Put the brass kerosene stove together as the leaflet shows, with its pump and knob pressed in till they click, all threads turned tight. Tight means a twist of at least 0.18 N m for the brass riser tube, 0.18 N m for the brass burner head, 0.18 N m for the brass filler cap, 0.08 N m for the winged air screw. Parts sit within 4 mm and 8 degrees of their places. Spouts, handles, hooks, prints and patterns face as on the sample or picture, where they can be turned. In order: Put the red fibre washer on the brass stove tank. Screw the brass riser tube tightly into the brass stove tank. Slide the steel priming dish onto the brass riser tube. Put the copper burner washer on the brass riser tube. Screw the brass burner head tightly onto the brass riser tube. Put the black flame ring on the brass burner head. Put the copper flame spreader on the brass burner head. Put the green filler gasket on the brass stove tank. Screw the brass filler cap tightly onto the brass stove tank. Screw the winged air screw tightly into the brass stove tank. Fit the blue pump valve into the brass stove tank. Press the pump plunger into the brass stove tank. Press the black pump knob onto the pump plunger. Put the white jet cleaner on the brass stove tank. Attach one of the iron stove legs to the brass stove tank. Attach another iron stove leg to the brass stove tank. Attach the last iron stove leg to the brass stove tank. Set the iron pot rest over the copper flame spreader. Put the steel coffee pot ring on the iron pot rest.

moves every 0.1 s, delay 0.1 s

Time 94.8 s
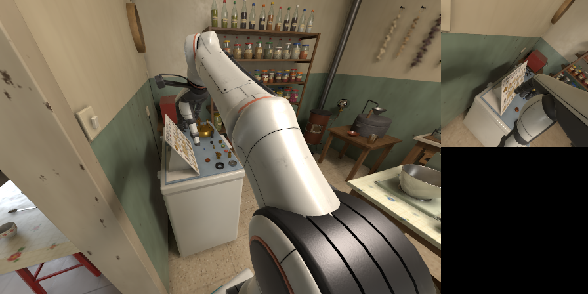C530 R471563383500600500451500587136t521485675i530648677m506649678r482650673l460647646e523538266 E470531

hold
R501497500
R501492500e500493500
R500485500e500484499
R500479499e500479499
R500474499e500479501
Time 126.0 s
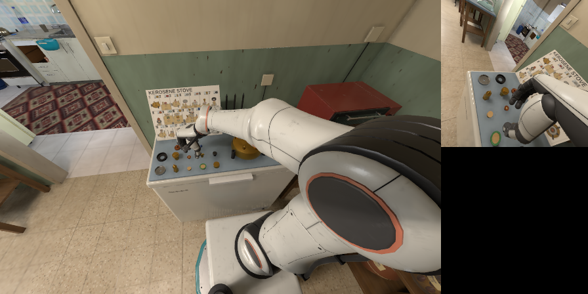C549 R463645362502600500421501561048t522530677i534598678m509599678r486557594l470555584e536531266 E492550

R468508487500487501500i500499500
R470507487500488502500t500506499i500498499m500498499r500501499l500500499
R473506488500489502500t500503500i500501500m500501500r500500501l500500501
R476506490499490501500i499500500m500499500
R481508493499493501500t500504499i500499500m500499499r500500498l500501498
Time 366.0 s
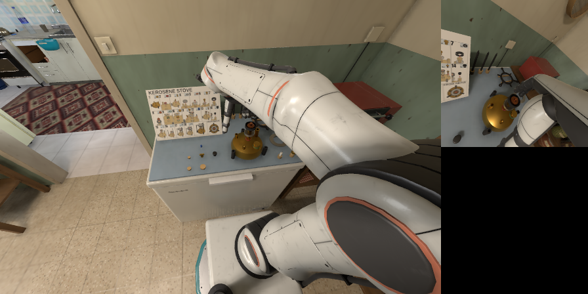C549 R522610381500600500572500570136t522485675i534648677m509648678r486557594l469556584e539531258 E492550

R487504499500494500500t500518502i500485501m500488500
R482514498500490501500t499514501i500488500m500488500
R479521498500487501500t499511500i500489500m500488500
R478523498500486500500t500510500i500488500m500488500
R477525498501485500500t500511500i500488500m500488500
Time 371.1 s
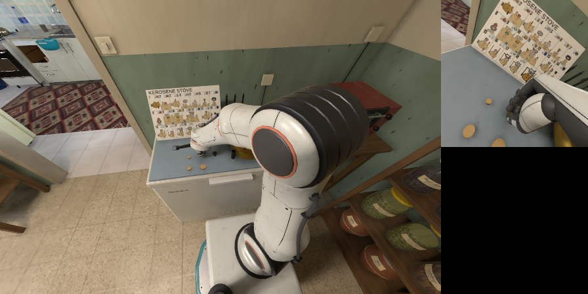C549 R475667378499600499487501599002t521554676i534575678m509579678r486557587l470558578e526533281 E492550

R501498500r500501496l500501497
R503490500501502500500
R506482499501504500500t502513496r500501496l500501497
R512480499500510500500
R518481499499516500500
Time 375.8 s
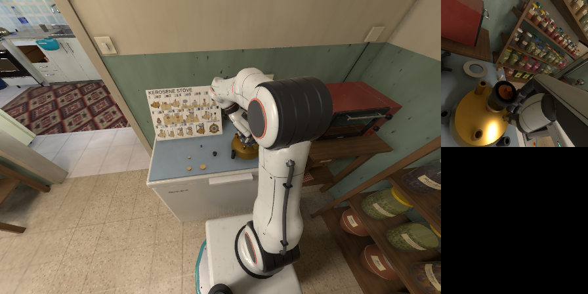C550 R536643379501600501588499452002t521554676i534575678m509579678r486561579l469559573e527537298 E492550

R501505499i498492497
R501504499
R500505499
R500505499
hold
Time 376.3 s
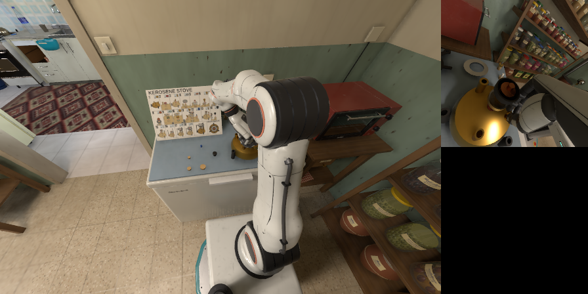C549 R536646379501600501588499452001t521554676i534574678m509578677r486561579l469559573e527538299 E492550

R500499499
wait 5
R500499500500501499500t502508498i498495498m500497499
R500499499501503498500t500502500i500499500m500499500
R498499499503506494500t500499500i500501500m500501500
R497499499504508490500t500499500i500501500m500501500
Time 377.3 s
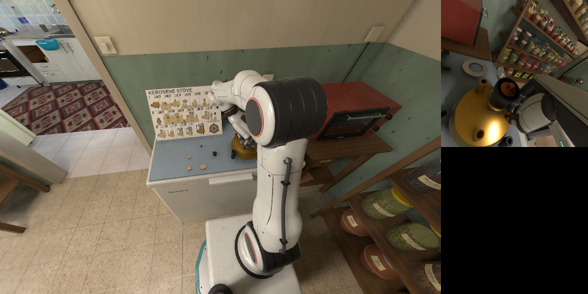C550 R536645379504600502586498450003t521553677i534575679m509579678r486561579l469559573e526538300 E492550

R497500499504509488500t500498499i500502499m500502499
R498499499504510488500t500497500i500503500m500502500
R505498501503509489500t500493500i500509500m500506499r500499502l500499502
R513497502502507491500t500490500i500514500m500512499r500500505l500500504
R517498497502506492500m500509500r500498505l501498505
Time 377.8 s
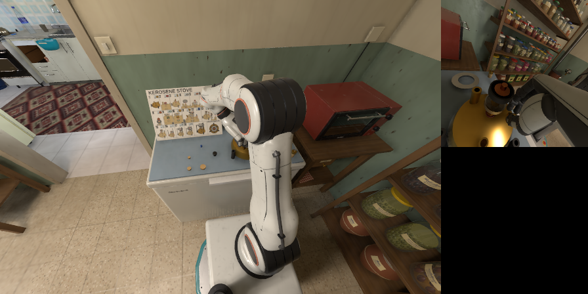C550 R537645380526596506575484436015t520547677i534582678m509585677r486561581l468559573e523542306 E492550

R516499490502506492500t502495500m500504501r500497509l501497508
R510500485
R505500482500501498500t501501500r499501505l500500504
R498499482r500500503l501500502
R491499484t498504499r500500503l501500502
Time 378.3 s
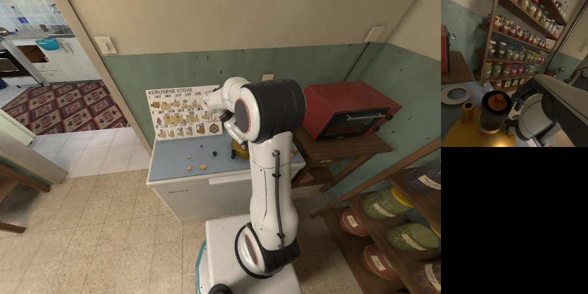C550 R543644374535594507569479431033t525537677i534591678m509591678r486559590l469556582e523540303 E492550

R484500489t494504499r500499502
R481501496t491500500r500499502
R483501506t492497501
R488500513t495495501
R496500516
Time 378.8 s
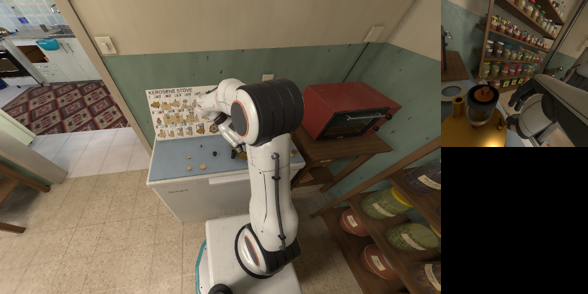C549 R535644373535593506569479431026t519544676i534591678m509591678r486557594l470556584e520542305 E492550

R504500516t500496501
R512500513t502497501
R517500508501500500500t503498500l500500501
R518499499t504499500
R516499491t504501500
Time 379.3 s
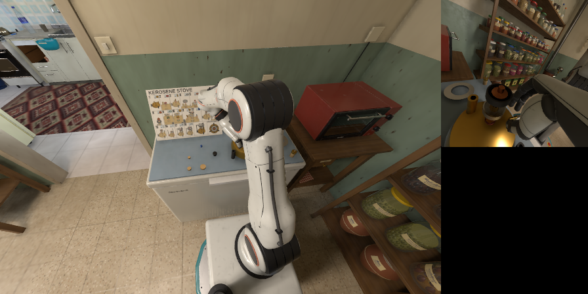C550 R540644379535594506569479431032t518538677i534591678m509591678r486557594l469556584e522543308 E492550

R511499485t504503500
R505499482t503504499
R496499483t501505499
R489499485t498506499
R484500491
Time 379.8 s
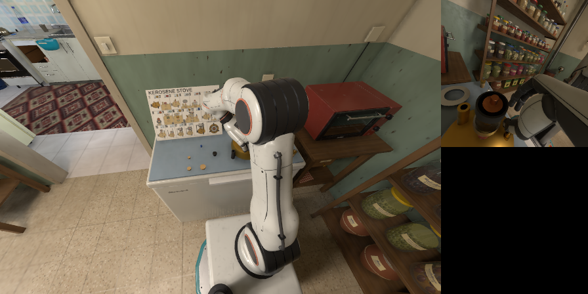C550 R542644372535593507569479430028t528542676i534591678m509591678r486557594l469556585e523540302 E492550

R481501498t493500500
R484501507t494497500
R489500514t495494501
R497500517t498494501
R505500516t499494501
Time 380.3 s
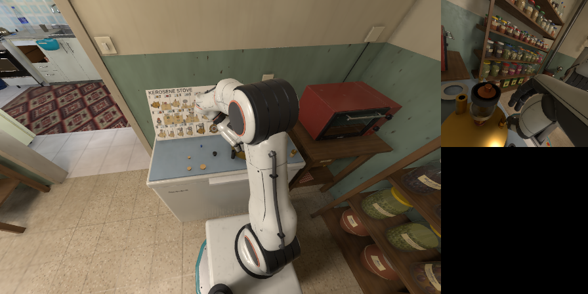C549 R535644375535593506569479430026t519544676i534591678m509591678r486557594l469556585e520543307 E492550

R513500512t501496501
R517500506t502497501
R518499498t503499501
R516499490t504501500
R510499484t503503500
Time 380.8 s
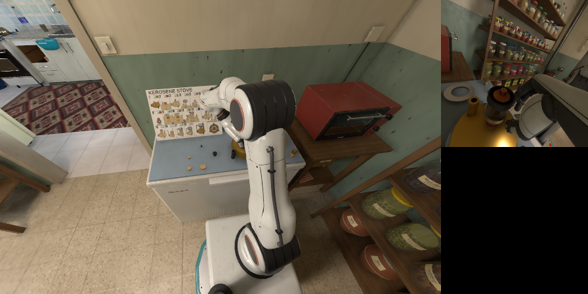C550 R541645378535594506569479431033t519537677i534591678m509591678r486557594l469556585e522542307 E492550

R503499482t502505499
R495499483t500505499
R488500486t498506499
R483500492t494503499
R481500500t493499500
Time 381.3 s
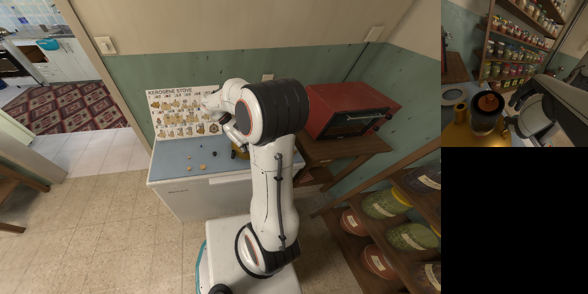C549 R540644371535593507569479430025t527545676i534591678m509591678r486557594l469556585e522540303 E492550

R485501508t494497500
R490501514t496494501
R499500517t498494501
R505500516
R506499510t502496501
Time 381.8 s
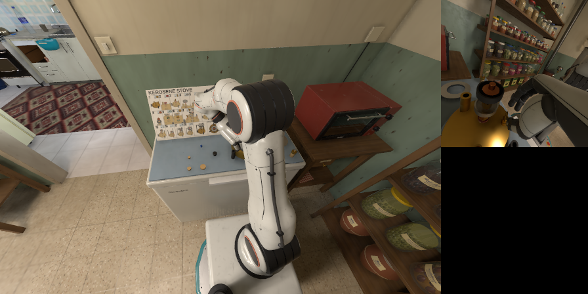C550 R535645377535593506569479430028t518542676i534591678m509591678r486557594l469556585e520543308 E492550

hold
Rt503499501
Rt503500500
Rt503501500
Rt503502500
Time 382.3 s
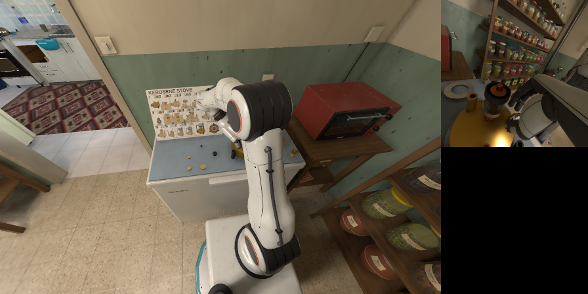C550 R536645379535593506569479431031t522539677i534591678m509591678r486557594l469556585e520544309 E492550

Rt502503500
R502499498
Rt501504499
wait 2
R503500500500501507500t500504499i500495500m500495500
R505501501500502514500t500503499
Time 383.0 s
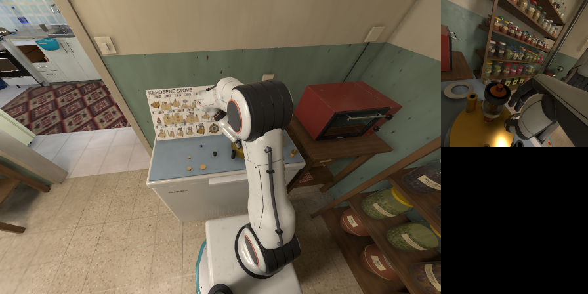C550 R536645378534594506569480431031t522539677i534591678m509591678r486557594l469556585e521543308 E492550

R506501501500501517500i500495500m500494500
R505501501500501516500t500501500i500495500m500494500
R504501500500500512500i500495500m500499500
R502501500501500508500i500495500
Ri500495500
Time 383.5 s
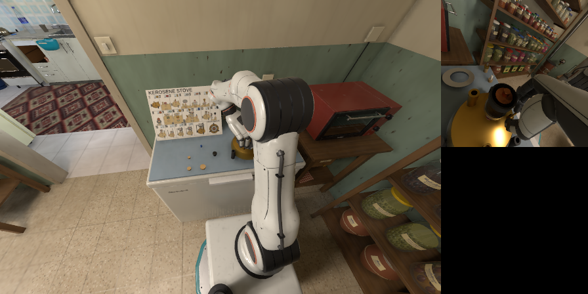C549 R537646379509599506571498429023t521540677i534583678m509586679r486557594l469556585e527540304 E492550

R501500500500500501500i500495500
Ri500495500
R500499499500501500500i500494500
R500499499500503500500t500508498i499498499m500496498r500500499l501500499
R500500499500503500500t501518495i498495497m499491496r500500496l501500497
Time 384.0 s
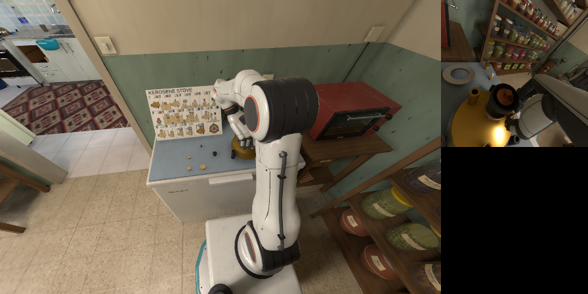C550 R537646379507600506570499428019t521540677i534575678m509587679r486557594l469556585e527540304 E492550

R501500500500504500500t502521494i498494496m499489495l501501496
R501499499500505500500r500500496
R501499499500505500500t501519495m500488495r500500496l501501496
R501499498501504500500t500521494i499498500m500486495r500500496
R502499498501504500500t500523493i499497499m500485494r500501496l501501497
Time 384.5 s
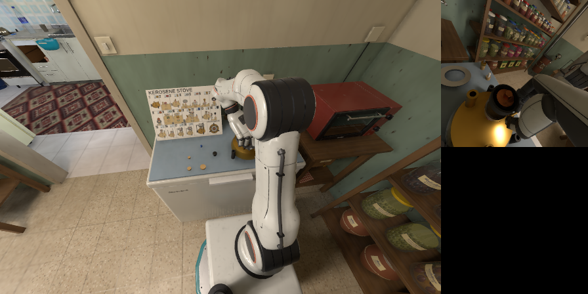C550 R537646379508600505564499423010t523546676i532568674m509586678r486557588l470557579e527541306 E492550

R502499498500505500500t500523492r500501496l500501497
Rt500525492i499495499m499483493r500501496l500501497
Ri499496499r500501496l500501497
Rr499501497l500501497
hold
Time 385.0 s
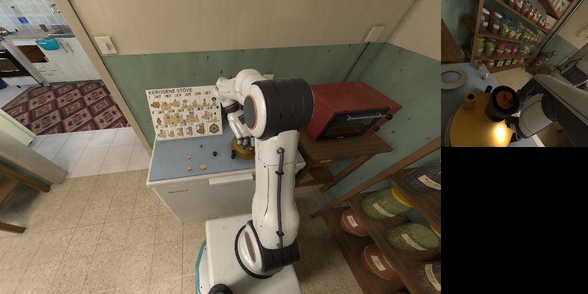C550 R537646379508600505560499420009t523546676i531566675m510585678r486558582l470559575e527541307 E492550

Rr499502498l500501498
R501499499500502500500
R501499499500504500500
Rr500502499
hold
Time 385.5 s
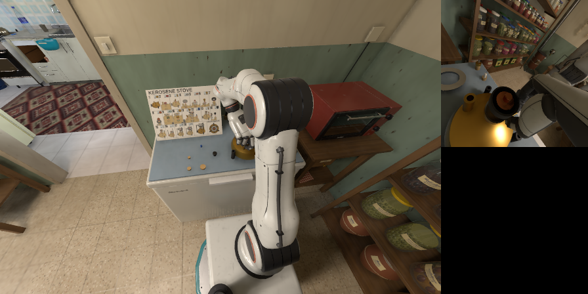C550 R537646379508600505557499418009t523546676i531567675m510586679r486560580l469560572e527542307 E492550

R501500499
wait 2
R501499499500503500500
R501499499500504500500t499525492
hold
R501500499501501501500
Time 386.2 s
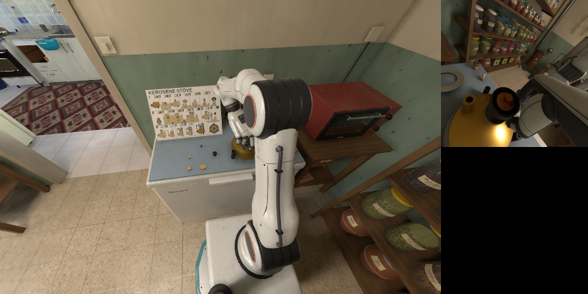C550 R537646379508600504555499416009t522546676i531567675m510586679r486561580l469560572e528542308 E492550

hold
hold
R500500499500502500500
R500499499500504500500
hold
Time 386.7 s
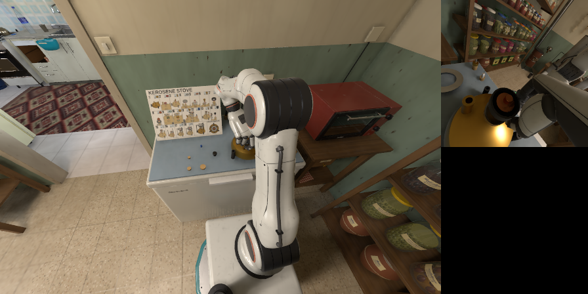C550 R537646379508600504552499415009t522546676i531567675m510586679r486561580l469560572e528542308 E492550

hold
R500500500500503500500
R500500500500504500500
R500500499501503500500
Rt498524492m498481492
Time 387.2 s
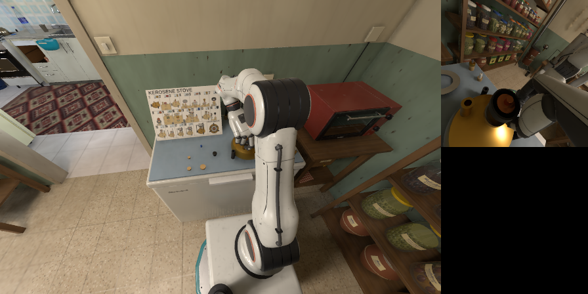C550 R536646379508600504549499413009t522547676i531567675m510587679r486561580l469560572e528543309 E492550

hold
hold
R500500499500501500500t500532488i499493496m499478490
R500500499500502500500t500533487i498492496m499477489
Rt500535487i498491496m499475489
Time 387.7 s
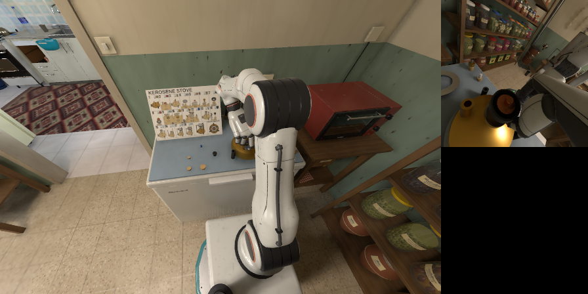C550 R537646379509600504548499412008t522547676i532566674m509586679r486561580l469560572e528543310 E492550

hold
hold
hold
R500500499
R499499497500501501500
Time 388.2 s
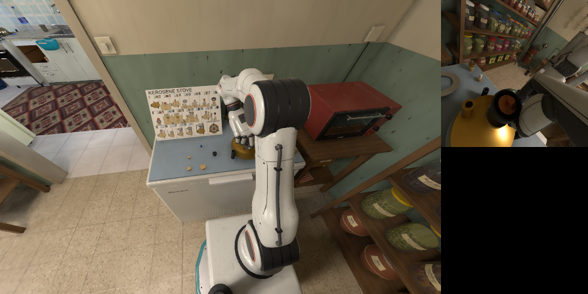C550 R537646380509600504548499412004t520549676i532565674m511583678r486561580l469560572e528543310 E492550

R500499498500500500500
Rt503533487
hold
hold
R498499496500498501500t505528490i499497499m497482491
